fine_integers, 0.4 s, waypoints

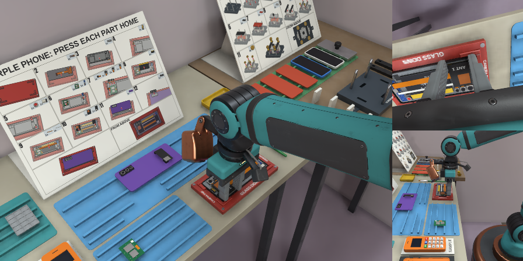R 433 -188 23, 0 0 -100, 36 93 0, 32. Camera 264 336 702, 32 -66 -68, -90 -44 0
43332,-18766,2261,-5730,-30875,34,3214

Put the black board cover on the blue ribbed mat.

43045,-19382,2475,-5703,-30832,397,2746
